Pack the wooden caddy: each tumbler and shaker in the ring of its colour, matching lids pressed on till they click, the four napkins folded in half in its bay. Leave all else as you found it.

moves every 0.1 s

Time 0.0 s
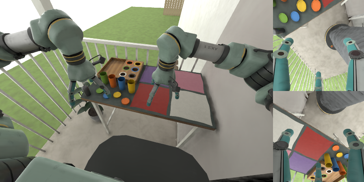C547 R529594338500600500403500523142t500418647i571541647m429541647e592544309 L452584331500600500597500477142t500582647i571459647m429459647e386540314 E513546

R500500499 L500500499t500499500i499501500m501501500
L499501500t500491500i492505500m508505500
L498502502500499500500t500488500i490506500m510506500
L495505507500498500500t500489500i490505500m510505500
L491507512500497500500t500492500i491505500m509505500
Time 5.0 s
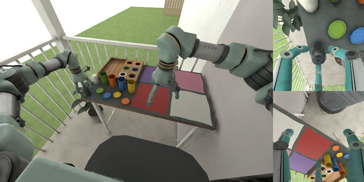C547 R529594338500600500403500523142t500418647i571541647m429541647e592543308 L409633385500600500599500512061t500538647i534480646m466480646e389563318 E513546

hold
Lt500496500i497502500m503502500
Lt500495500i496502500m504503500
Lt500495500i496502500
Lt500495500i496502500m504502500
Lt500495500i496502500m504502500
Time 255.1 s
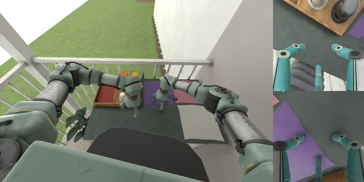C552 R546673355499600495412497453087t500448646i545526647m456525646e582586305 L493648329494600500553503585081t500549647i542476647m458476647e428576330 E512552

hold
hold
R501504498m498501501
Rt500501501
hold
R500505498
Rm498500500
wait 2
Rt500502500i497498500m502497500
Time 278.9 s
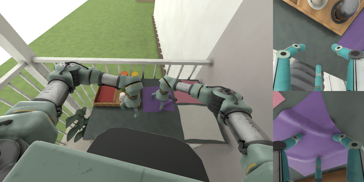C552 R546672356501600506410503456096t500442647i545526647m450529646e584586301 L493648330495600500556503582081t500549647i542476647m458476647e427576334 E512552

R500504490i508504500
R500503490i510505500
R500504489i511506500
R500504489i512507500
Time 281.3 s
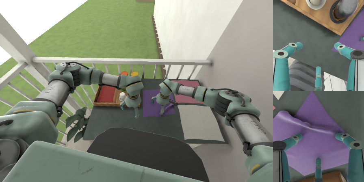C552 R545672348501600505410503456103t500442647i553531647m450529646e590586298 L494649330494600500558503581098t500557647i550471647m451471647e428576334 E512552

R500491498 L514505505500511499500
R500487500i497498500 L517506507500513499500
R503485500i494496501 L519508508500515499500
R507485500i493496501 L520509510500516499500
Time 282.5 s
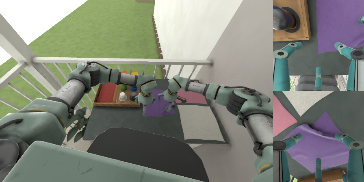C552 R557665350501600507410504457100t500442647i551529647m450529646e598580295 L513656339498600500592502540100t500558647i550471647m450471647e448577335 E512552

R519499503 L518509509500517498500
R519500503 L516509508500516498500
R516504503 L513513507501513498500
R512510502 L512517508503510499500
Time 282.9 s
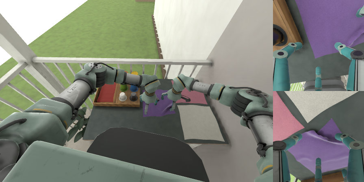C552 R563664351501600507410504457100t500442647i551529647m450529646e601580294 L520659342500600500598500521100t500558647i550471647m450471647e455578334 E512552

R508514501 L509521508504508499500
R504514499 L507522507504507498500
R501513499501500500500 L504520506504506498500
R499510499 L503517504503505499500
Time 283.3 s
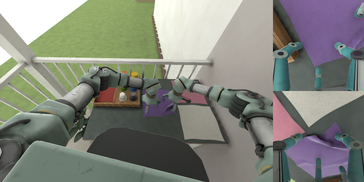C552 R566669352501600507410504457100t500442647i551529647m450529646e600582293 L523667345502600504599498510100t500558647i550471647m450471647e458582332 E512552

R499507499 L502512503503504499500
R499505499 L501508501
L500504501
hold
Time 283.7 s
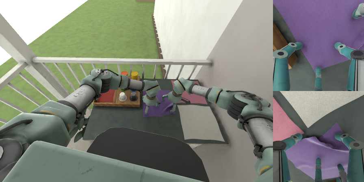C552 R566671352501600507410504457100t500442647i551529647m450529646e600584293 L524671347503600506600497507100t500558647i550471647m450471647e459584332 E512552

hold
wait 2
R500502500i499500500 L500502499
L500503499
L500504499
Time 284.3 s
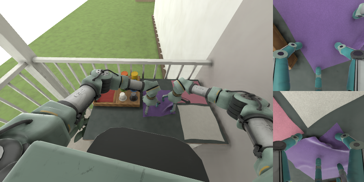C552 R566672352501600507410504457101t500442647i551529647m450529646e599584293 L524671347503600506600497507100t500558647i550471647m450471647e459585331 E512552

R499503499 L499504500
L499504500
Ri498500500
Ri498500500
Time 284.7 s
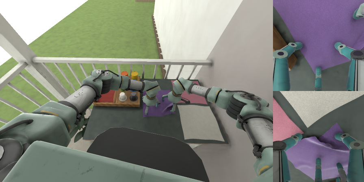C552 R566672354500600507412504453100t500442647i551529646m450529646e601584296 L524672347503600506599497510100t500558647i550471647m450471646e460585329 E512552

hold
Lm500500501
R500503499
Ri498501501
R500503498 L500504499
R500503497i497501501
R500503495 L499503499
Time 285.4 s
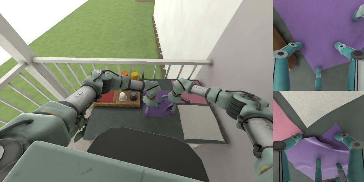C552 R566672353500600507412503453100t500442647i550528646m450529646e601584296 L524672347502600506599497511100t500558647i550471647m450471646e460585329 E512552

R500503493i498502501 L499503499m500501501
R500503491
R500504490i501503501
R500504489i503504501
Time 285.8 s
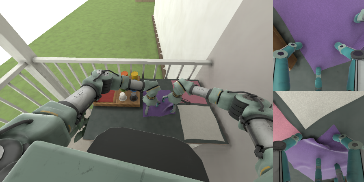C552 R566672350501600507410504456096t500442647i544526647m450529646e601584292 L524672347503600505600497507100t500558647i550471647m450471647e460585331 E512552

R499504489i506506501
R500505488i509507500
R499505488i512509500 L499503498
R500505488i514509500 L499503496
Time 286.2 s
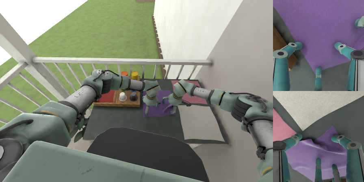C552 R566672347501600507410504457093t500442647i541525647m450529646e603584291 L525672347503600505600497507100t500558647i550471647m450471647e460585331 E512552

R500505487i516510500 L499503494
R500505487i518511499 L499503492
R500505487i519511499 L499503490
R500505487i520511498 L499504489
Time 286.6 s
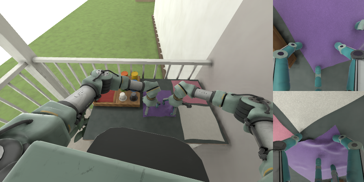C552 R566672344500600507410504457097t500442647i545528647m450529646e605584289 L524672345503600506600497507097t500558647i550471647m455472647e459585331 E512552

R500505487i519510498 L499504489m494500500
R500505487i518509498 L499504488m490499500
R501505487 L499504488m487498500
R501505487i514506498 L499504488m485498500
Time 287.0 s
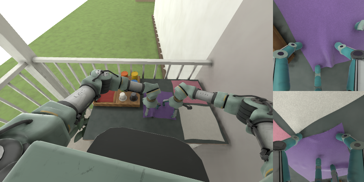C552 R565672341500600507410503457102t500442647i553532646m450529646e606584288 L524672342503600506600497506095t500558647i550471647m458473647e459585331 E512552

R501505487 L499504488m484497500
R500505487i511504499 L499504487m483497500
R500505487i510503499 L499504487m483496499
R501505487i508502499 L498505488m482496499
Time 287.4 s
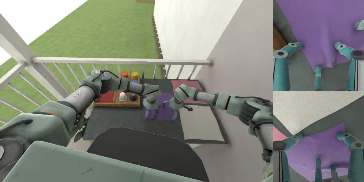C552 R565672338500600507410503457103t500442647i554532646m450529646e608584286 L524672340503600506600497506097t500558647i550471647m454473647e458585331 E512552

R501505487 L498505488m483495499
R501505487i507502500 L498504488m484495499
R501505487i507502500 L499505487
R501505487i507502500 L499505487m485494498
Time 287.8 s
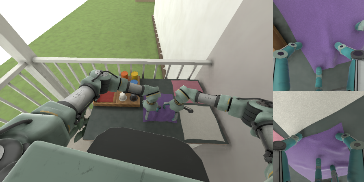C552 R565672336500600507410503457101t500442647i551530646m450529646e609584285 L524672337503600506600497506100t500558647i550471647m449472647e458586331 E512552

R501506487 L499505487
R501505487 L499504487
R501505486 L498504487m488495499
R501505486 L498504487m490496499
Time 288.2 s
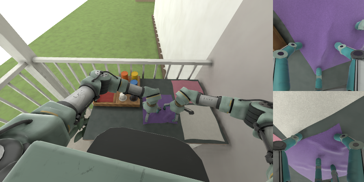C552 R565672333500600507410503457099t500442647i548528647m450529646e611584284 L524672334503600506600497506102t500558647i550471647m446470646e457586331 E512552

R500505487i512506500 L498504488m492496499
R500505487 L499505487m493497499
R500505487i513507499 L499504488m494497500
R501506486 L499504487
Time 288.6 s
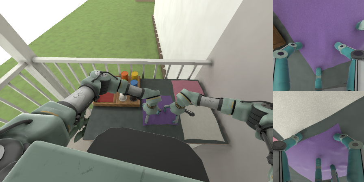C552 R565672330500600507410503457098t500442647i548527647m450529646e612584282 L523672331503600506600497507101t500558647i550471647m448470646e457586331 E512552

R501505486i514508499 L498504487m493498500
R501505486 L498505487
R501505486i515509499 L498505488
R500505487 L499504487
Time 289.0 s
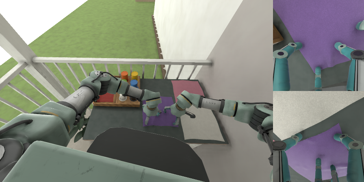C552 R565672327500600507410503457099t500442647i548528647m450529646e613584281 L523672328503600506600497506099t500558647i550471647m452471646e457587331 E512552

R500505487i515509498 L499504487m488497500
R500505487i515509498 L499504487
R500505486 L499504488m487497500
R501505486 L498505487
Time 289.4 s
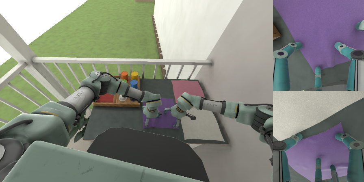C552 R565672324500600507410504456101t500442647i552530647m450529646e614585279 L523672325503600506600497506099t500558647i550471647m452471647e457587331 E512552

R501505487 L498505487
R500505488i512506498 L498504488m486498499
R500505489 L499504489m485497499
R500505490i511505498 L499504491
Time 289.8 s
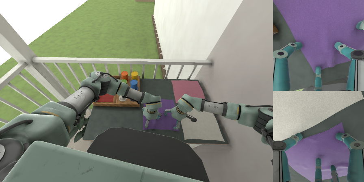C552 R565672321500600507410503457102t500442647i553531646m450529646e615585278 L523672323503600506600497506099t500558647i550471647m451471647e457587331 E512552

L499504492m485497499
R501504493i509504499 Lm486497499
hold
Ri508504499
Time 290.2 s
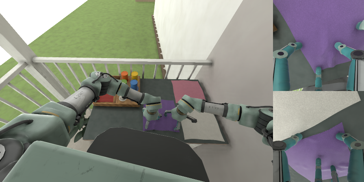C552 R565672320500600507410503457102t500442647i553531646m450529646e616585277 L523672322503600506600497506100t500558647i550471647m450471647e457587331 E512552

Ri508504500
Ri507503500
Lm487496498
Rt500493500i514507499m494504500 Lt500508500i507496500m480492497
R500502497i515507498 L499503496m479491497
R500500497t500494500i516508498 L499501497t500506500m480491497
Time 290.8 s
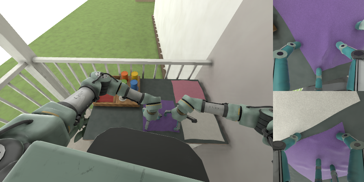C552 R565672320500600507410503457110t500437647i555532647m446531647e616585278 L523672322503600506600497506113t500564647i555469647m442469646e457587331 E512552

R500497496 L499499497
R501492498501499500500 L499495498m494496498
R501489502500497499500i495498501 L499490500m510503502
R502490505499493499500i491495502 L498490503500501500500m514505503
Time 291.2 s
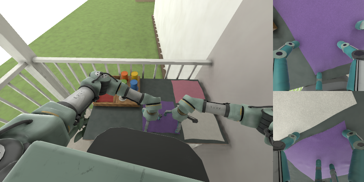C552 R566670321500600507412504453122t500435647i568538645m444533646e619584281 L523671321503600506599497510125t500565647i557467647m428462644e457587329 E512552

R503494508498489498500i490495502 L496492507499503501500m513505503
R504497510498486498500 L494495510498505502500m507503501
R504499510497484498500 L492497513498505503500
R505500511497483498500 L491499514498505503500
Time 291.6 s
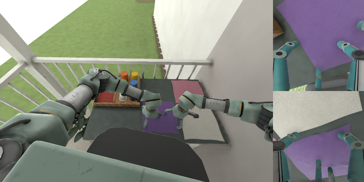C552 R567668323502600505418504442115t500435647i558533647m444533646e615581280 L521668324501600505600499502115t500565647i557467647m442467647e456584332 E512552

R505500511497483498500 L491500513498506503500m501500500
R505500511498483498500 L491500513498506503500
R505500511498483497500 L492500513498507503500
R504501510498485498500 L493502512498505503500
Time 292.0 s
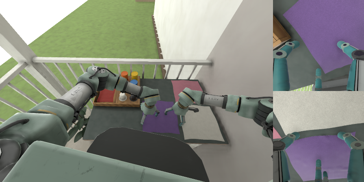C552 R569668327504600502432504427115t500435647i557533647m444533646e613578284 L518668329498600502600503495115t500565647i557467647m443467647e455582333 E512552

R503503508498487498500 L494506509499504502500
R503505506498490498500 L496509505
R501508503 L497509502500501501500
R500509501 L499507500
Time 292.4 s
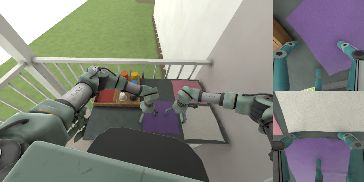C552 R570670329506600500442503418115t500435647i557533647m444533646e611578286 L516671332496600501600505491115t500565647i557467647m443467647e455582333 E512552

R500508500 L499505500
R500505500 L500503499
hold
L500501499
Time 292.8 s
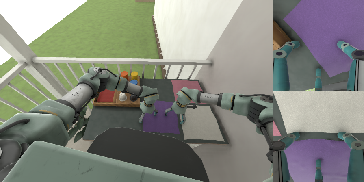C552 R570672330506600500443503418115t500435647i557533647m444533646e610579286 L516672332495600501599505491115t500565647i557467647m443467647e456583333 E512552

Rm499500500
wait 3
R500502499 L499502499
Rm498500501 L499503499
R500503499 L499504499
hold
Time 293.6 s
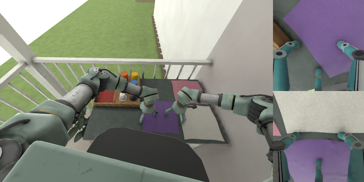C552 R570672332505600500446503416115t500435647i557533647m444533647e612580290 L517673332496600501600504495115t500565647i557467647m443467647e456584330 E512552

hold
Rm498500500 Lt500501500
hold
Rm497500500
hold
L499503499
R499503499
Rm497500499 L500503499t500502500
R498503499
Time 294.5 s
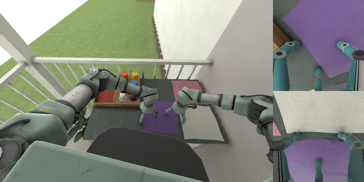C552 R570672332505600500446503416115t500435647i557533647m444533647e613580290 L517673332496600501600504495115t500565646i557467647m443467647e456584330 E512552

R497503499m496500499 L501503499
R496503499 L502503499
R496503499 L503503499
R495503499 L504503499
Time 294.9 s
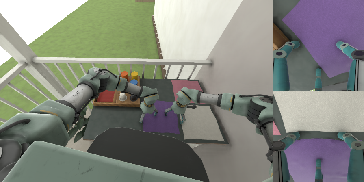C552 R570672332505600500446503416113t500435647i557533647m446531646e612580290 L518673332496600501600504495113t500563647i557467647m443467647e456584330 E512552

R495504499m493501500 L504503499t500505500
R494504500 L504504499
R494503500m491503500 L504503499t500508500
R494503500m489504500 L504503499t500509500
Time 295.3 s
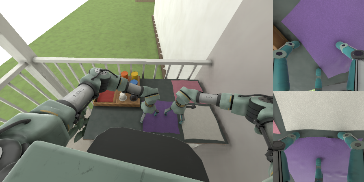C552 R569672332505600500446503416111t500435647i557533647m449530647e612580290 L519673332496600501600504495113t500562647i557467647m443467647e457584330 E512552

R494504499500500499500m487505499 L505503498t500510499
R495504499m486505499 Lt500510499
R495504499m486506498 L503503498
R496503499m485506498 Lt500506499
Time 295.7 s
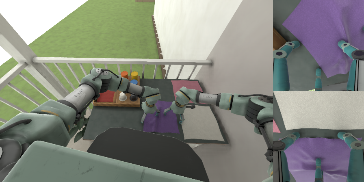C552 R568672332504600501446503416112t500435647i557533647m447530647e611580290 L520673332496600501600504495116t500567647i557467647m443467647e459584330 E512552

Rm485507497 L501503499
Rm487506497
Lt500504499
Rm497502499
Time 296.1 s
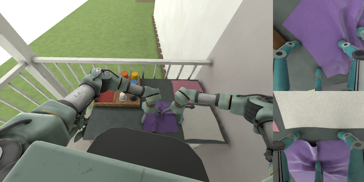C552 R567673332505600500446503416122t500435647i557533647m434536645e611580291 L520673332496600501600504495117t500568646i557467647m443467647e459584330 E512552

R499501499m502500500 Lt500503500
Rm505499501
Rm507498501 Lt500502500
R500500499m508498502
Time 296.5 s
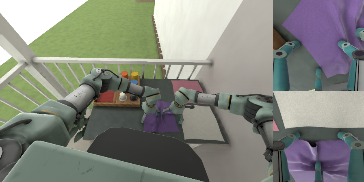C552 R567673332505600500446503416120t500435647i557533647m436535645e611581291 L520673332496600501600504495116t500567647i557467647m443467647e459584330 E512552

R501498499m509497502
R501494499m509497502 Lt500502500
R501490499m508497501
R501484500m503499500 Lt500501500
